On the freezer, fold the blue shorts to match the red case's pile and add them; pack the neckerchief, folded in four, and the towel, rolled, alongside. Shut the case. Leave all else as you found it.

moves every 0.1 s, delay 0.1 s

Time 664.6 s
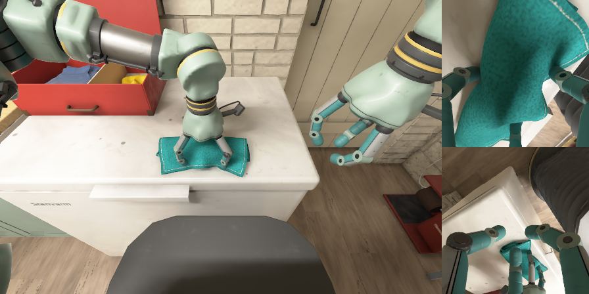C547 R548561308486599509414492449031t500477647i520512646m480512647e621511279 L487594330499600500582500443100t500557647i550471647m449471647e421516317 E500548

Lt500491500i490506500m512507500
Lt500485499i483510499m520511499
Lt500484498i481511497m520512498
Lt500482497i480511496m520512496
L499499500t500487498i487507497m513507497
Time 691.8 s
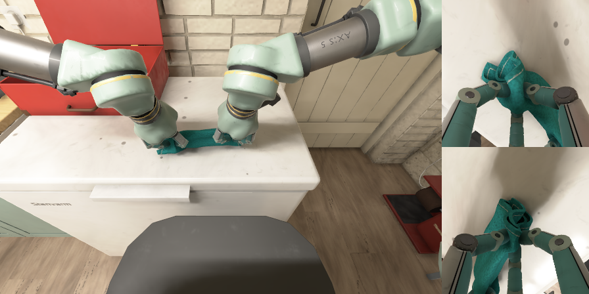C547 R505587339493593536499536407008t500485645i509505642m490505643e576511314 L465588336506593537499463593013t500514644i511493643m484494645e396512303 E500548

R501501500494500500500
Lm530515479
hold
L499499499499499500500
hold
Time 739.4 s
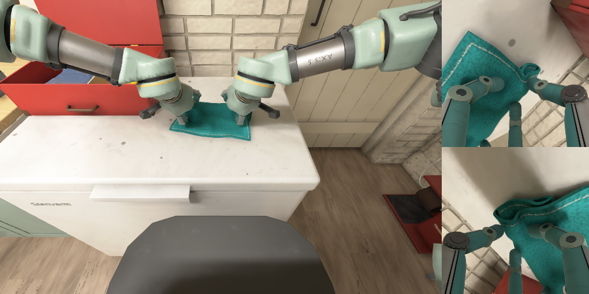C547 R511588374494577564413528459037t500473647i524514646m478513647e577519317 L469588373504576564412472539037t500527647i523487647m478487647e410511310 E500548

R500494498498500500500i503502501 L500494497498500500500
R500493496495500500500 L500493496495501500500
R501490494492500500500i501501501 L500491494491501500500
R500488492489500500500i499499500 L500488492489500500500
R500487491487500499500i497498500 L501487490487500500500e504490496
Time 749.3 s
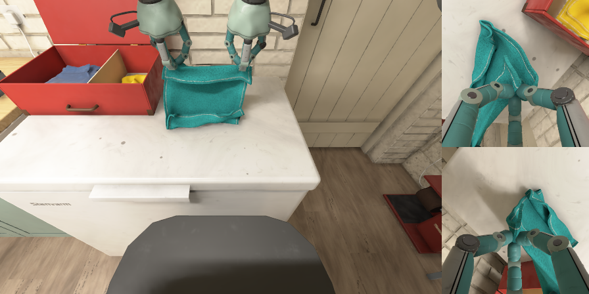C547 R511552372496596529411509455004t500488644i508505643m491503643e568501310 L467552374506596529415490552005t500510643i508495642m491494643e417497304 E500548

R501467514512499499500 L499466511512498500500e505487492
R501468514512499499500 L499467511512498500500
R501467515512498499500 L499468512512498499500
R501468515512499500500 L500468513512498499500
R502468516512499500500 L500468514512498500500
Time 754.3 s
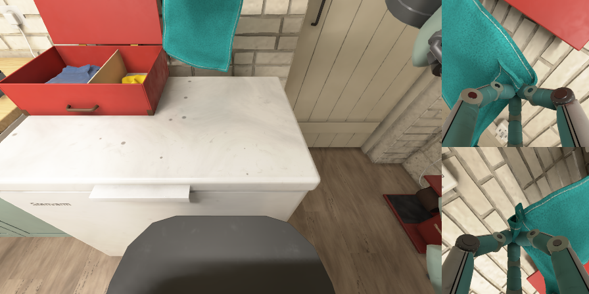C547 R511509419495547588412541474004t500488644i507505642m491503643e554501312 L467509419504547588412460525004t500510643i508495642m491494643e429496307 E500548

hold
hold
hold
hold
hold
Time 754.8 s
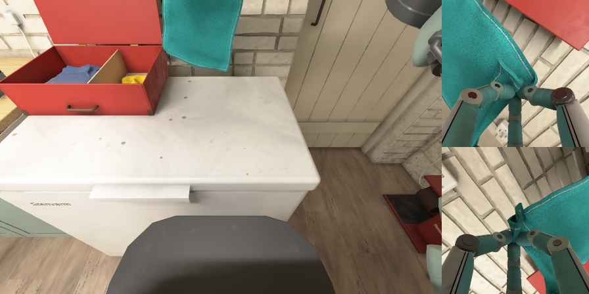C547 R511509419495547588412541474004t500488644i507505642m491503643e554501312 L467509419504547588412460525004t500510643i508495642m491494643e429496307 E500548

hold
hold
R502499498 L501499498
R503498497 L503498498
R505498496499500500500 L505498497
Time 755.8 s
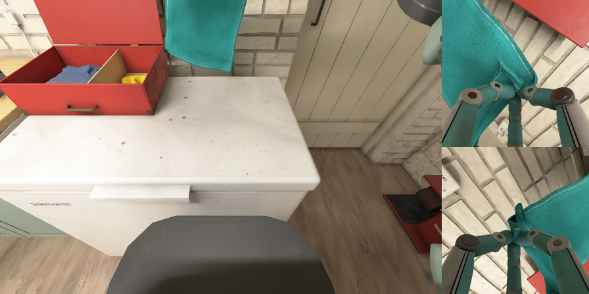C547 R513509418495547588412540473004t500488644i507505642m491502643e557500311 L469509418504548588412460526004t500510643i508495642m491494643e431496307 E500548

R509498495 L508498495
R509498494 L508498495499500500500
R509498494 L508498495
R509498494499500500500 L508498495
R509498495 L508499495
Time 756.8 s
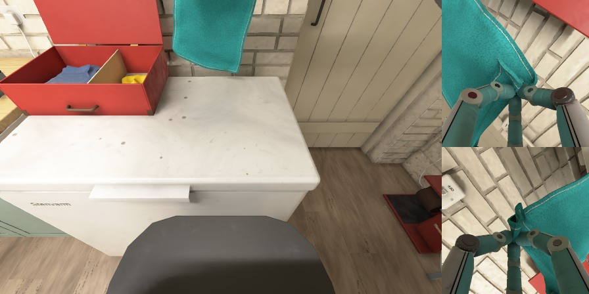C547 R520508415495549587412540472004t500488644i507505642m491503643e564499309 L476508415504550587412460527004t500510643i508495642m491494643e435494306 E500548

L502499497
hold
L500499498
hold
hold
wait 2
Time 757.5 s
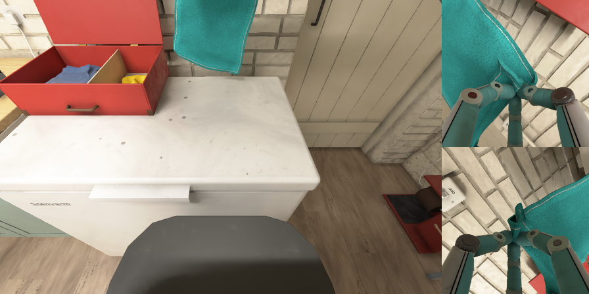C547 R521508415495550586412539473004t500488644i507505642m491503643e564498309 L477508415504550587412460527004t500510643i508495642m491494643e436494306 E500548

hold
hold
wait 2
R500503498499500500500 L499503498498500500500
R499507498497499500500 L498507497496500500500
R498514497494499500500 L497514496494500500500
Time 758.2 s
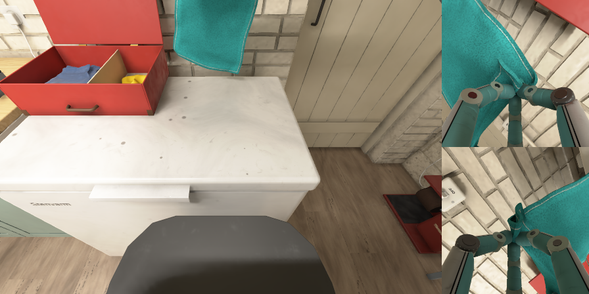C547 R521509415495550586412539473004t500488644i507505642m491503643e564498309 L477509415504550587412460527004t500510643i508495642m491494643e436494306 E500548

R497519496492500500500 L496519494493500500500
R496522494491500500500 L495523493491500500500
R497523492491500500500 L495524491490500500500
R498524490491500500500 L496523489491500500500
R499524489492500499500 L497523487492500500500
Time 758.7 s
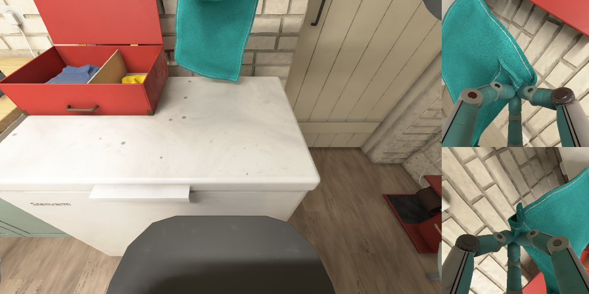C547 R520517413495559581412536468004t500488644i507505642m491503643e563500311 L476517413504559581412463531004t500510643i508495642m491494643e435496307 E500548

R499524487492500500500 L498523485493500500500
R498523485493500500500 L497523484493500500500
R498522483493500500500 L498522482493500500500
R499521481493500500500e506501499 L498522481493500500500
R499521480493500500500 L498521479493500500500e493499498
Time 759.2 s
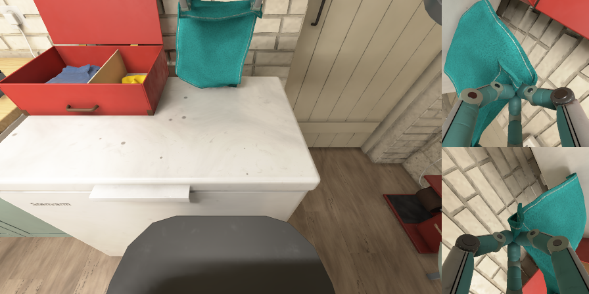C547 R519527409495567574413533464004t500488644i507505643m491503643e566502311 L475527407504567574412467535004t500510643i508495642m491494643e430496307 E500548

R500521479493500500500 L498521478493500500500
R499521478492500500500 L498520478493501500500
R499520478492500500500 L498521478492500501500
R499520479493500500500 L498521478492500501500
R499521479493500500500 L498521478493500500500
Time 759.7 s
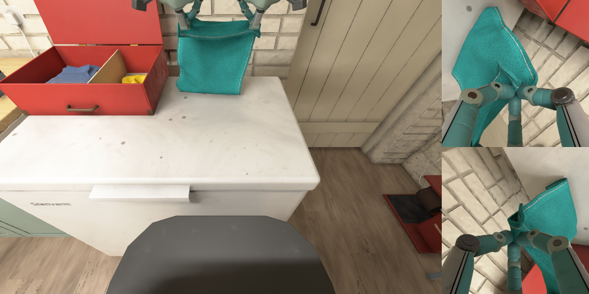C547 R518536400495575566413529461004t500488644i507505643m491503643e570501310 L474536399505574567412471538004t500510643i508495642m491494643e426495305 E500548

R500521479494499500500 L498520478494500500500
R499521479 L498520479
R499520479497500500500 L499520479496500500500
R499520479497500500500 L499521479i477513482
R500520479497500500500 L498520479497501500500
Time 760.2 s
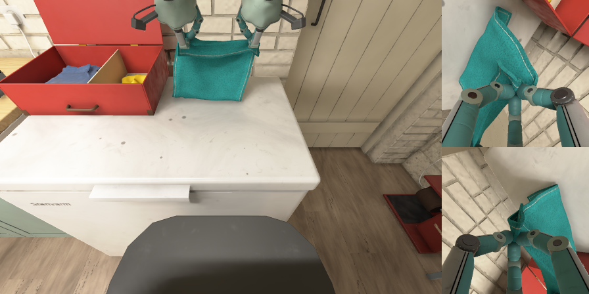C547 R518546392494579561413526458004t500488644i507505643m491503643e574502309 L474546391504579561412474540004t500510643i508495642m491494643e422495304 E500548

R500521479497500500500 L498520478497501500500
R499521479497500499500 L498520478497500500500
R499520478497500499500 L499520478497500500500
R499520478497500500500 L499520478497500500500
R500520478497500500500 L499519478497500500500
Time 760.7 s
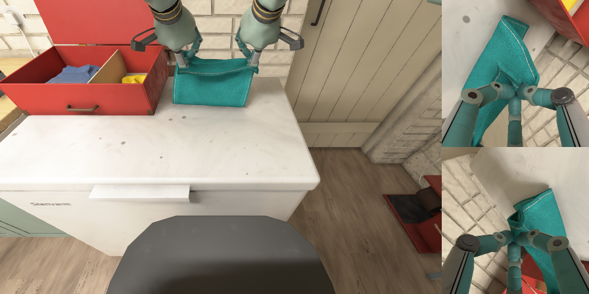C547 R517555384495582557413525457004t500488644i507505643m491503643e578503309 L473555382505582557412476542004t500510643i508495642m491494643e417496303 E500548

R500520478497500500500 L499519478497500500500
R500519478497500500500 L499519478
R500519477 L499520478498500501500
R500519477 L499520478
R500519477501500500500 L500519478500500500500t500482489
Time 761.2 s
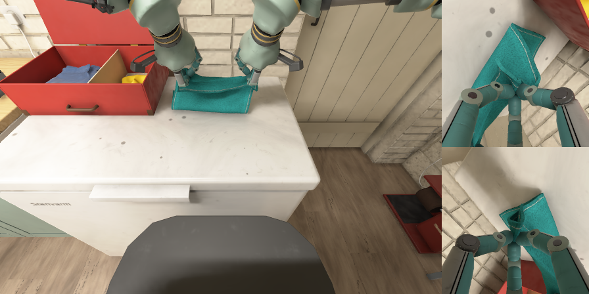C547 R517563375495584554413523456003t500488644i507505643m491503643e582505309 L473563374505584555412477543004t500510643i508495642m491494643e414497303 E500548

R500519477502500500500 L500519478502500500500
R500519477503500500500 L500519477503500500500e496502500
R500519477503500500500e504503500 L500519477503500500500m524515481e498501500
R500519477503500500500 L499519477503500500500
R500519477503500500500 L499519477503500500500
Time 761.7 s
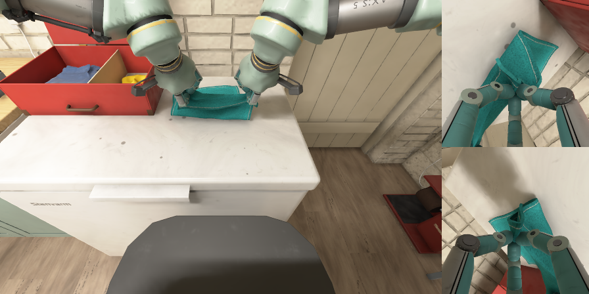C547 R517572366495583556413524457003t500488644i507505643m491503643e585507309 L473572365505582556412476542004t500510643i508495642m491494643e412498302 E500548

R500519476503500500500 L499519477503500500500
R500519476504500500500 L500519478503500500500e497511507
R501518476504500500500 L500519477504500500500e495516510
R501518476504500500500 L500518477504500500500e494521512
R500517476504500500500 L500518477505500500500e494523513
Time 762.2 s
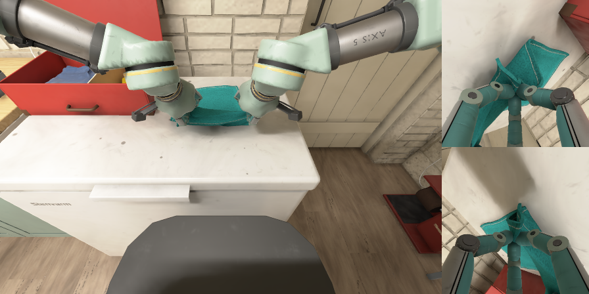C547 R517580357494580560413526458004t500488644i507505643m491503643e585509309 L473580356505580560412474541004t500510643i508495642m491494643e410500304 E500548

R500518475505501500500 L500517477505500500500e496525514
R500518475506501500500 L500518477506500500500e499527515
R500517475506500500500 L500517476506500500500e501526515
R500517476505500500500 L500517477506500500500t500481489e503524514
R501515478504500500500e489512510 L500515479505500500500e506520512
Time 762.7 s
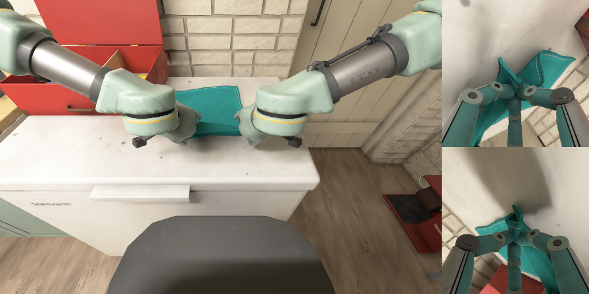C547 R517588348495575566413529460004t500488644i507505643m491503643e582511312 L473588347505575566412471539004t500510643i508495642m491494643e409510309 E500548

R501513482503500500500e492515510 L500512482i477514482e506516509
R501510486e495515509 L500509486502500500500t500481488e505514507
R500505491501500500500e497511506 L500506491m525516480e502510505
R500502495e499507503 Le501507503
Re500504501
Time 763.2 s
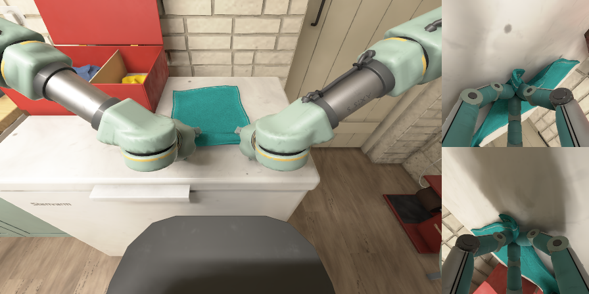C547 R517593341494572569413530462003t500488644i507505643m491503643e579515315 L473593341505572569412470537004t500510644i508495643m491493643e411516313 E500548

hold
L500499498
hold
Rt500518489i479487484m523489483 Lt500483490i479513484m522514483
Rt500508496i490494494m511496493 Lt500493496i490506494m511508493
Rt500496501i505502502m497504501 Lt500506502i504498502m497500501
Rt500492503i510505504m491507504 Lt500510503i509495504m492496503
Rt500491503i511505504m491508504 Lt500510503i511494504m491495503
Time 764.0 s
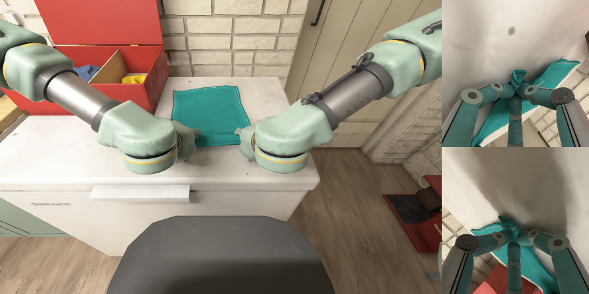C547 R517593341495572569413530462007t500486645i509506643m490504644e579516315 L473593340505572569412470537008t500513645i509494643m489494644e411516314 E500548

Rt500494502i512505504 Li511495504m492495503
Rt500498500i512506504m497502501 Lt500502500i511495503m494496502
Ri512506504 Li511494504m499499501
Rt500499500i514507504m499500500 Lt500501500i514493504m500500499
Rt500499500i515507504 Lt500501500i515492504
R500501497t500498500i517509503m498501499 Lt500502500i517491503m499500499
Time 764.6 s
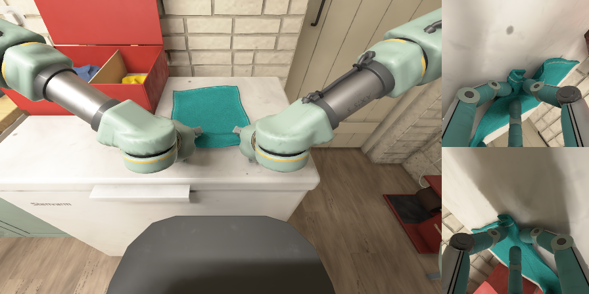C547 R517593341495572569413530462022t500479647i513508645m482510647e579515315 L473593341505572570412470537022t500521647i513492645m481489647e411516313 E500548

R500501497i518509503 L500500498t500502500i518491503
R500501497t500498500i519510503m498502500 Lt500502500i519490503m498499500
R500500497i519510503 L499500498t500502500i519490504
Rt500498500i520511503m498501500 L499500497t500502500i520489504m498499500
R501500497i520511503 L499500497
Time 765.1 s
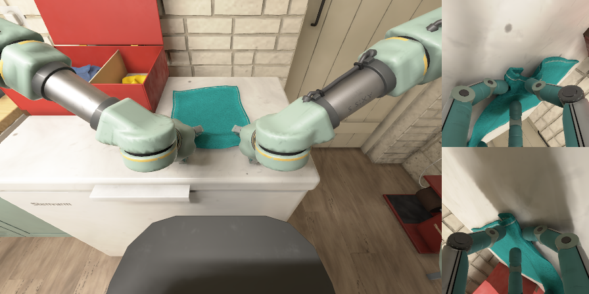C547 R517592341494572569413530462029t500477647i518510645m480512647e579515315 L473592341505572570412470537029t500523647i518490645m480489646e411516313 E500548

R501500497499500499500 L500500497499500501500i519490504
R501499497498500499500i518510503 L500499497497500501500i519490504
R500498496495500500500t500499500i517509503m499501500 L500498497494500501500t500501500i519490503m499499500
R500497496492500500500 L500496497491500500500i518490503
R500495496489500500500t500499500m499501500 L500494497489500500500t500501500i517491503
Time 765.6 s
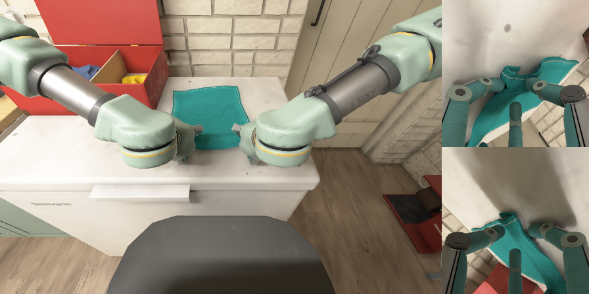C547 R517591340495574567413529461036t500475647i525514646m478512646e580514314 L473591340504574567412470538035t500525647i523487646m478488646e410515312 E500548

R500493498487500500500t500499500 L500493498487500500500
R500492499486499500500t500499500 L500492499486500500500t500501500i513493503
R500491500485499500500t500499500i505503501m499500500 L500492499485500500500i510495502
R500491501485498499500t500499500i501501500m499501500 L500491500485499500500t500501500i506497502m499499500
R500490503486497499500t500499500i490495499 L500491501486499500500t500501500i502499501
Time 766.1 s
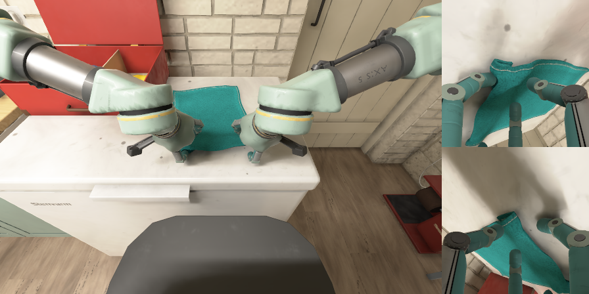C547 R518589339495585553413523456047t500474647i537521649m477513646e586514312 L473589339504585553412477543045t500526647i534480649m477487646e405514310 E500548

R500491505486497499500t500502499i492496497m503498499 L500490503486498499500t500501500i497502500
R499491507486497499500t500499500i494497498m499500500 L500491505486497499500i489506498e498497498
R499491510486497499500t500499500i496498499m499500500 L500491506486497499500t500501500i489506497m499500500e502498500
R499491512486497499500t500498500i496497500 L499491507486497500500i491505498
R499491514486496499500t500498500i496498500m498501500 L499491508486497500500t500501500m499499500
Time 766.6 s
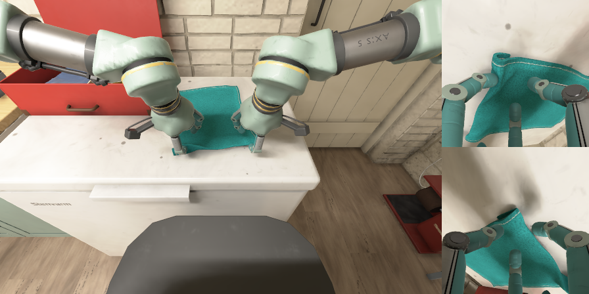C547 R518586341495594534415514449041t500473646i529517647m477513646e588513311 L473586340503594535411487544043t500527647i529484648m476486646e404513309 E500548

R499492515487496500500 L499492509487497500500t500501500
R499493514488497500500 L499493508488498500500
R499495512491498500500 L499494507491498500500
R499496508494498499500 L499496505494499500500
R500497504497499499500 L500497502
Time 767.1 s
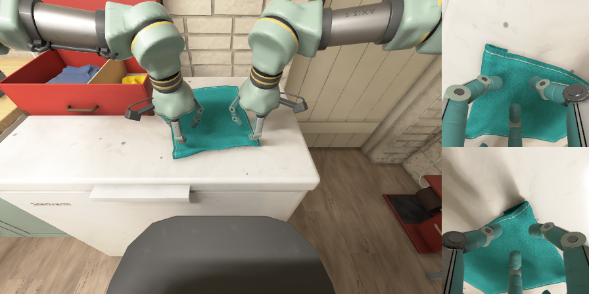C547 R517584347495598516418505443041t500471646i525515647m475514646e585514312 L472583343502598517409495542041t500529647i525486647m475485646e406513309 E500548

hold
hold
hold
R499499497 L500500496499498500500
R499500496i499499500 L501501493498497500500t500499500i498501500m500501500
R498502493501499500500t500504499i495497499m505498499 L502502488497495500500i499500500m501501500
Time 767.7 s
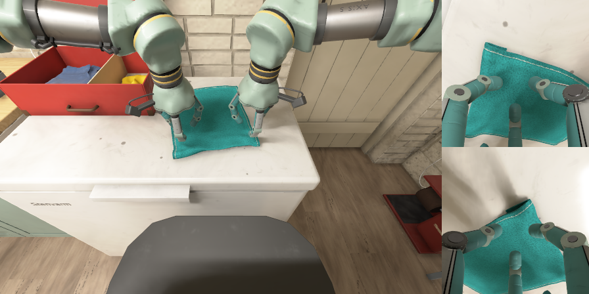C547 R517583348495599514418504442041t500471646i525515647m475514646e584514313 L472583344502599515409496541041t500529647i525486647m475485646e406513310 E500548

R498503492t500502500i498499500m502499500e499499500 L503503484497494500500m500501500
R499505491501498500500t500505499i494497498m506497498 L503505483497492500500t500496499i495503498m505503499
R499506491t500501501i500500501m500500501 L503507483496491500500t500497500i498501500m502501500
R499508492501498500500t500503499i496497499m504498499 L502509485496491499500t500496499i494504498m505503499
R499510494t500499500i502501501m498501501 L502510487496491499500t500501500i501500500m500499500
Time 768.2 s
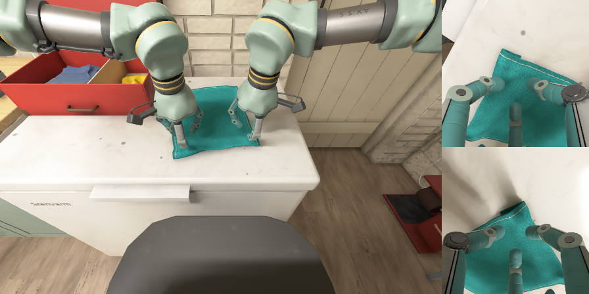C547 R516585345495599515419505441032t500475646i520512646m480512645e584514313 L473585338501599510406498533034t500525646i521488646m478488646e407514310 E500548

R499511495 L501511491497493500500t500501500i501499500m500500501
R500512495500499499500t500499501m498501501 L501512493498495500500
R500513496 L500514495
R500514497 L500514496
R500513498 L500513498
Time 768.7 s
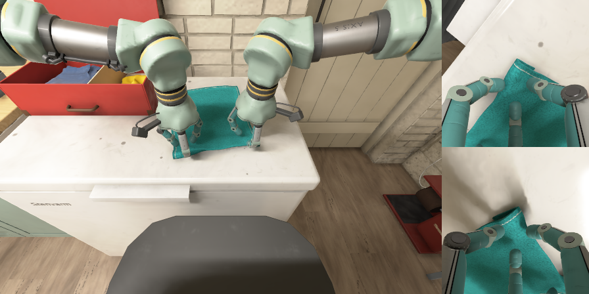C547 R516590343495599515420506440035t500475646i522513646m478513646e584516314 L474590335501600506403499524034t500526646i521487646m478488647e407518312 E500548

R500510498 L500510498
R500506499 L500506499
hold
hold
R500500499 Lm499499500
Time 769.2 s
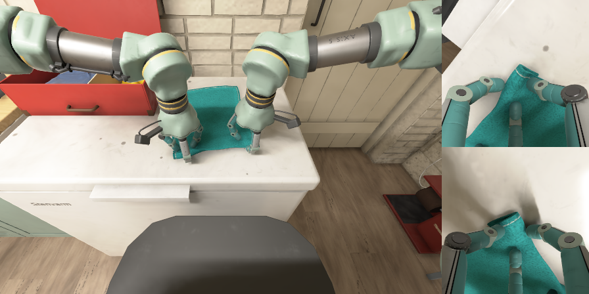C547 R516594343496599515420506440035t500475647i522513646m478513646e584519315 L474594334501600506403499524034t500526646i521487646m479488647e407520313 E500548

Lt500499501
Rt500499500
Rt500503499i496498499m504498499 Lt500497499i497502499m505503498
R500500500501500500500t500509497i489494496m511494496 L500501498t500490496i487508495m514508494
Rt500517493i480488490m520488490 Lt500482492i477513488m524514487
Rt500523488i472484481m528484481 Lt500478489i473516482m528516482
R500499500501500501500t500520489i476486483m525486483 Lt500482490i478513484m522513484
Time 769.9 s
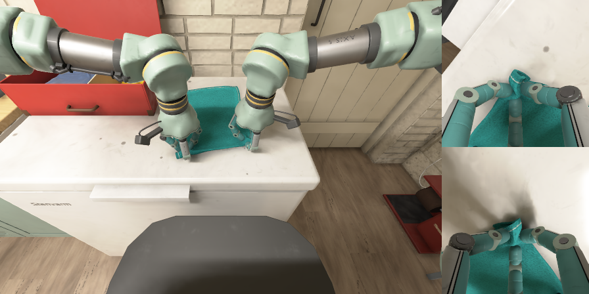C547 R516594343496599516420506440010t500486642i510506642m489506642e584519315 L474594334501600506403499524008t500514642i510495641m490495641e407520313 E500548

Rt500514493i483490488m519489487 L500500498t500486493i482510488m520511488
R501499501502500500500t500515492i481489487m520488486 Lt500484492i480510487m521512486
Rt500515492i481488486m521487485 Lt500484491i479511485m522512485
Rt500516492i480487486 L499500498t500483490m522513484
R501500500501500500500t500516491i480487485m522487484 Li478512484m523513484
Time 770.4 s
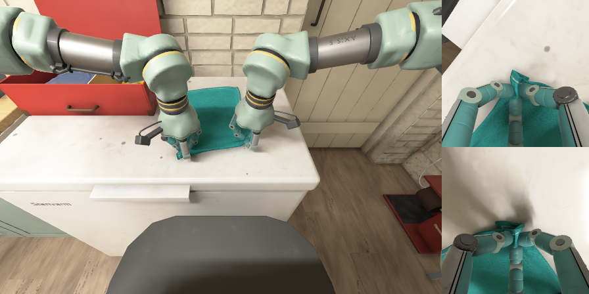C547 R516594344495598518421507440006t500489642i508506641m491506642e584519315 L474594334501600506403500524006t500512643i509496642m491495642e407520313 E500548

R501500501m522486484 L499501498501500501500t500483490
Rt500517490i479487483 L500501497m523513483
R500500501501501500500 Lt500482490
R500500501502501500500m523486483
Li477512483
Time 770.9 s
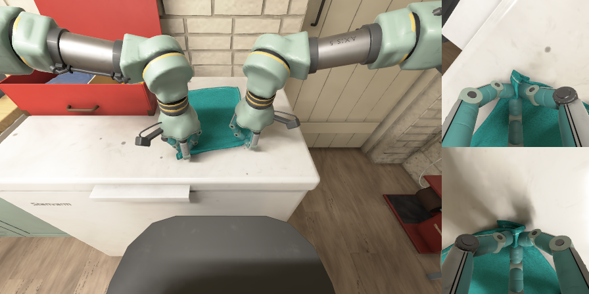C547 R516594345495598519420507440006t500489642i508506642m491507642e584519315 L474594334501600508403499524005t500512643i509496642m491495642e407520313 E500548

L499501498
R501499500501500500500
Lm524514482
Lt500482489
hold
hold
R501500500
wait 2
R501498500 L499499498
R501495500 L499496499
R501491501 L499493500
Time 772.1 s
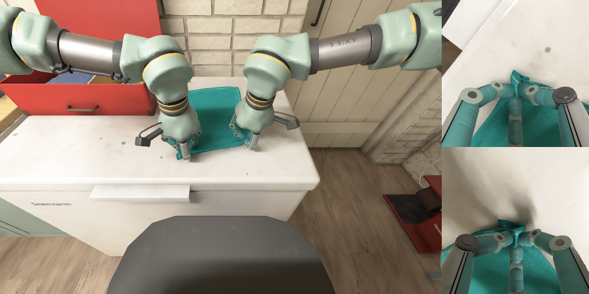C547 R516594345495598520420508440005t500489642i508506642m491507642e584519315 L474594334500600508403499524005t500512643i509496642m491495642e407520313 E500548

R501488501 L499489501
R501484501t500517490 L499484502
R500480501 L500481502
R500478501 L500478502
R500476501i478486483 L500476503
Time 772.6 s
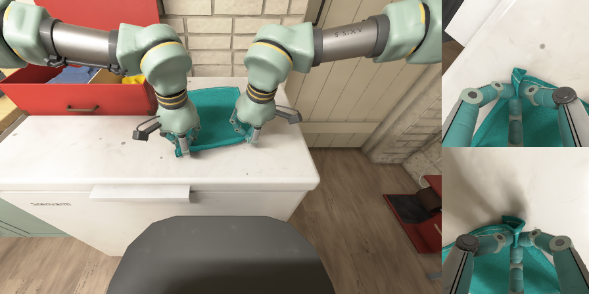C547 R516589345495598520420508440005t500489643i508506642m491507642e585516313 L474590334500600507403499524005t500512643i509496642m491495642e407517312 E500548

R501476501 L500475504
R500476501m523485482 L500476504
R500481501t500518489 L500481503
R500487500 L500488501
hold
